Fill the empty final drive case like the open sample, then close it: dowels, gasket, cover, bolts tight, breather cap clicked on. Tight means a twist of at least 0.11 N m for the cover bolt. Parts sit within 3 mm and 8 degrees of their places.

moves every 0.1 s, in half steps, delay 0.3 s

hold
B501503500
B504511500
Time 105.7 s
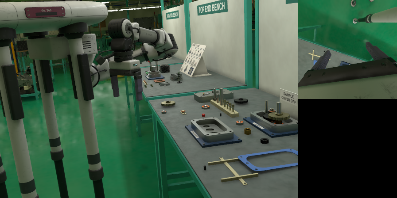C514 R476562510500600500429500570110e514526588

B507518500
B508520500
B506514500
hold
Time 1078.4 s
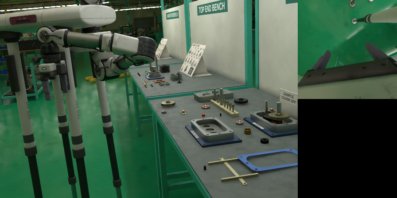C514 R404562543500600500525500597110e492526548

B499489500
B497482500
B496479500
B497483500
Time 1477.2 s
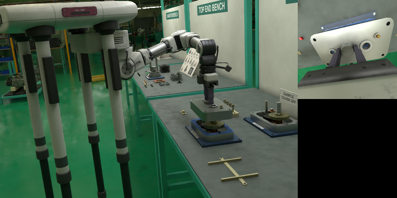C514 R556589573499600501516501401040e536525661

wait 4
R498492500
hold
hold
hold
R498496500498496500500
R498500500496494501500
R500502500
R500502500
R500502500
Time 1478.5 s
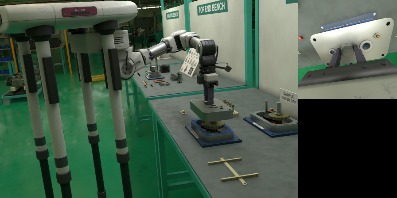C514 R556590573499600499518500402040e536526662

R498504500
R498508500
R500514500
R500514500
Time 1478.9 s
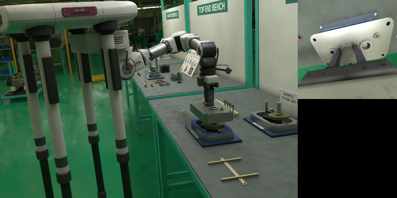C514 R556592573499600499519499402040e536527662

R498514500
R498514500
R500514500
R500512500
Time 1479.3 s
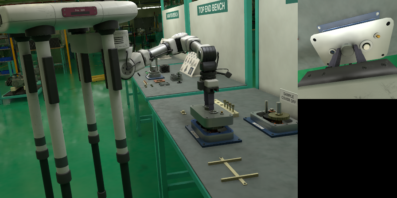C514 R556597573499600499519499402040e537529662

R500512500
R498512500
R498508500
R500500500
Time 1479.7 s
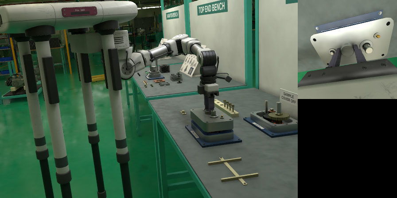C514 R556601573499600499519499402040e537531662

R500494500
hold
hold
R500500500500500500510
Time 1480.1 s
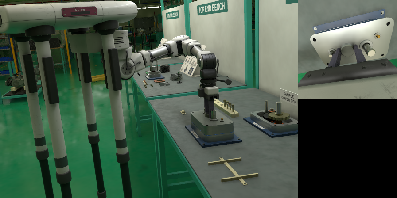C514 R556603573499600499519499402040e538532661

R500500500500500500508
hold
hold
hold
hold
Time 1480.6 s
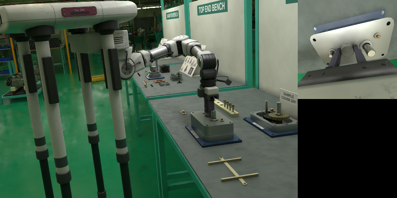C514 R556604573499600499518499402042e538532661

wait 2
R500476500
R502450502
R506432511500494500500
R516430523500486500497
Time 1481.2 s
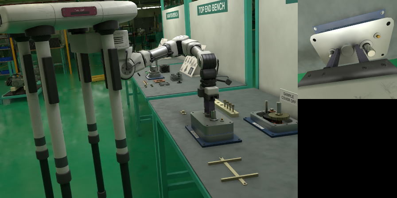C514 R556602573499600499518499402048e538531661

R534450547500474500500
R547478565502466500500e473496540
R554500575502460500500e472506544
R555514577500458500500
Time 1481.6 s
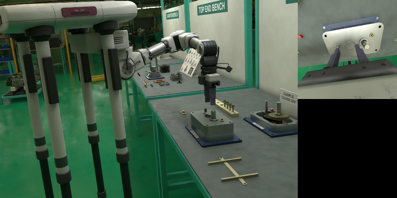C514 R558589577499600499526499403048e535526664

R555518579500458500494
R555518579502458498491
R555520579502458498500
R557518577502458500497
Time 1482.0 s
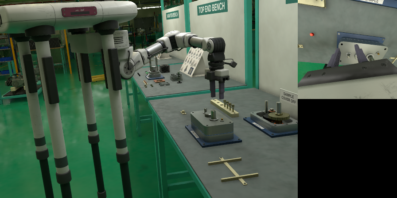C514 R571590596499600499557500418039e527526675

R557518579500458500500
R555518577500458498497
R553520577502458498500
R551522570502462500500
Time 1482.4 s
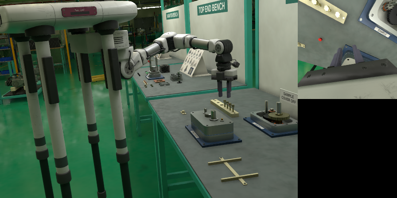C514 R583594613499600499580500440033e523528680

R536530549500474500500
R518536526500488498500
R506524509500496498500
R502508502
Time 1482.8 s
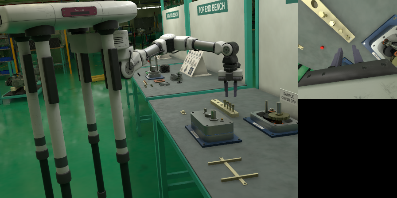C514 R593599627499600499593501463030e522531681

hold
hold
hold
hold
hold
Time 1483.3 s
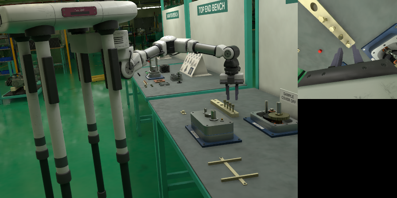C514 R594602629500600500594500465030e522532682

R500516498
R502534498
R502540498
R502532498
R500520498
hold
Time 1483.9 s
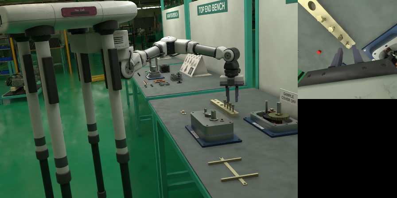C514 R594607629500600500594500465030e523535682

hold
R500498500500498500470
hold
hold
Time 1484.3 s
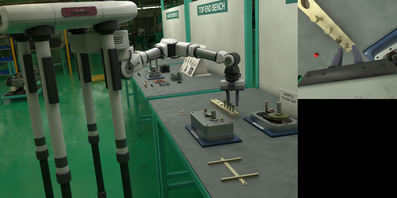C514 R594611628500600500594500465030e523536682

hold
hold
hold
hold
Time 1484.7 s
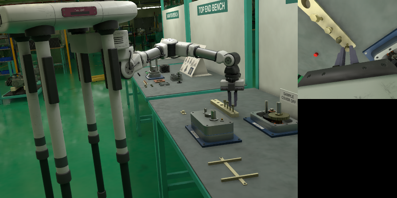C514 R594610628500600500594500466012e523536682

hold
R500472500
R497446495
R476438475
R453446453e492470499
R438454438e492472499
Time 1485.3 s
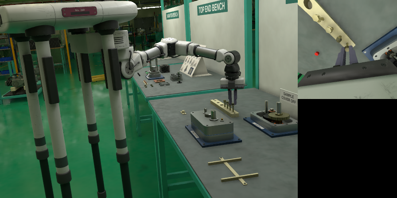C514 R594605628500600500594500466012e522533682

R433460431
R430464427
R428466426
R429466429
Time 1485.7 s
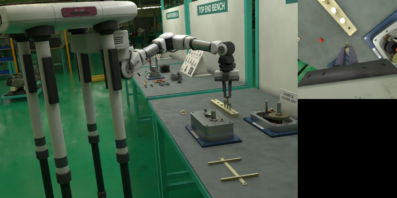C514 R582594615500600500594500466012e521526681

R435472432
R450496448
R471520468
R488520486
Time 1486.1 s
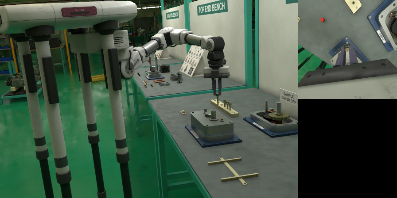C514 R567587600500600500594500466012e521519677

hold
hold
R500500502
hold
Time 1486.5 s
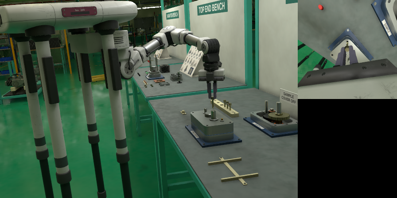C514 R563590595500600500594500466012e523519676

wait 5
R500504498
R500506498
R500508500
R500508500
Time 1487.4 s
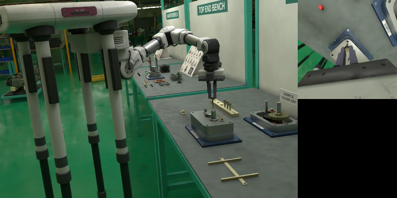C514 R563590595500600500594500466012e523520676

R500510500
R500514500
R500522500
R500528500
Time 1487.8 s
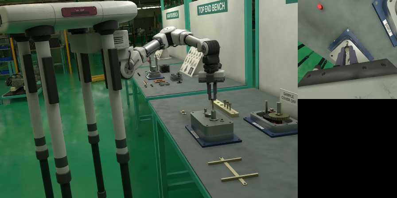C514 R564592595500600500594500466012e523520676

R500532500
R500530500
R500524500e506518499
R500516500
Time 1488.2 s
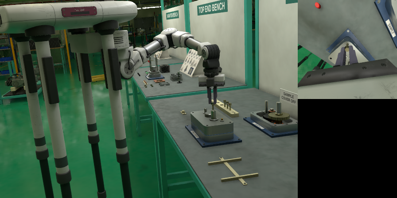C514 R564597595500600500594500466012e524522676

R500508500
hold
hold
R498502500500548502500
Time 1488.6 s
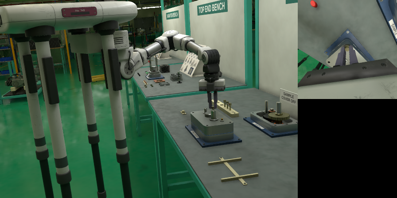C514 R564602595501600500594499466012e525525676

R498500502502598502500
R498500502500616500500
R500500502500616500500
R500500502500616500500
R500500500500618500500
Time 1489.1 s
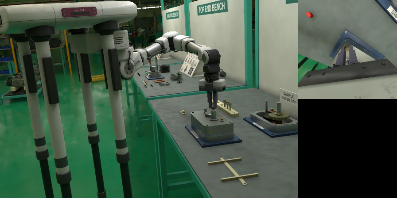C514 R564602595500600500576500435012e526527676

R502500500500618500500
R502500500498616500500e501526506
R502500500498616500500
R502500498498616500500
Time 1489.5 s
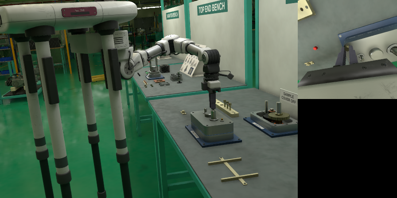C514 R563602596500600501499501400012e526531677

R502500498500616500500
R502500498498616500500
R503500496498618500500
R503500496498618500500
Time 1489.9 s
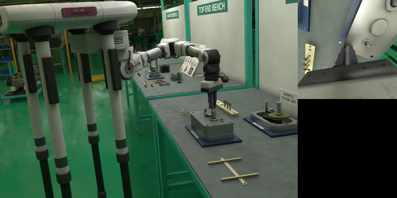C514 R564602596500600500417500445012e527537678

R503500496498616500500
R501500494498616500500
R501500494500618500500
R501500494498618500500e505520497
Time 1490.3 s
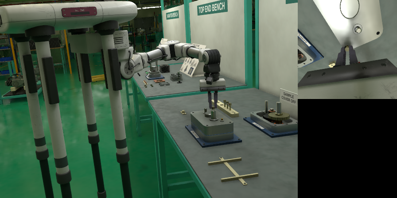C514 R564602596500600500402499518012e527539678

R499500494498616500500
R499500494498616500500
R499500494498618500500
R499500496498610500510
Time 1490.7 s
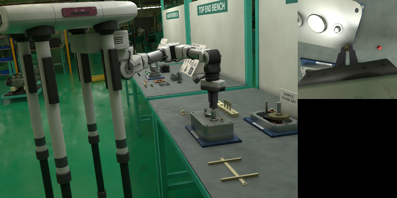C514 R564602596500600501451499587012e527542678

R499500496500568500509
R499500496500524500500
hold
hold
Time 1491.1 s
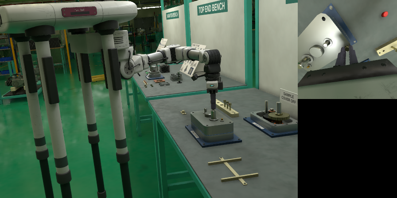C514 R564602596500600500533500594012e528544678

hold
R500500502500492500500
R500500502500452500500
R500500500500408500500
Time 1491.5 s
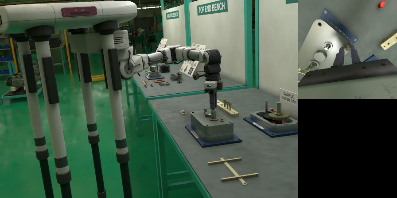C514 R564602595500600500543500590021e528544678

R498500500500388500500e500498500
R498500502500384500500
R500500502500384500500
R500500500500384500500
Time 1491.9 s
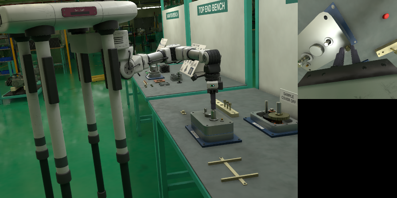C514 R564602595500600501498499600021e528543678

R500500500498382500500
R500500502498382500500
R500500502500384500500
R500500500500384500500
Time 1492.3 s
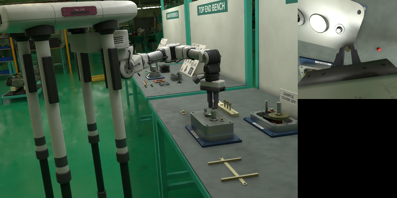C514 R564602595500600501423500563021e527541678

R500500498500384500500
R500500500500384502500
R500500500500384502500
R500500500500384500500
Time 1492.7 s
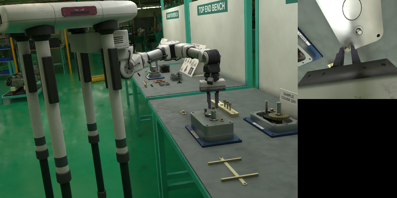C514 R564602596500600500402500481021e527538678

R500500500500384500500
R500500500500382500500
R500500500500382500500e499486496
R500500500500384500500
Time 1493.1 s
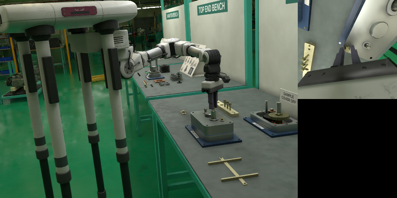C514 R564602596500600500442500419021e527535678

R500500500500384500500
R500498500500384500500
R500500500500384500500
R500500500500384502500
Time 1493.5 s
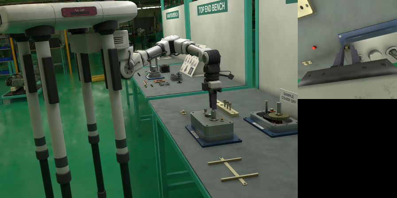C514 R564602596500600500525500403021e526531677

R500500500500384502500
R500500500502390500479e499482494
R500500500502432500500
R500500500500476500500
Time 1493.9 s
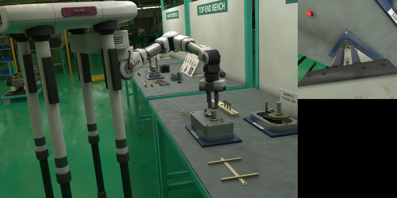C514 R564602596500600500594500467021e525525675

hold
hold
hold
R500500500500548500500
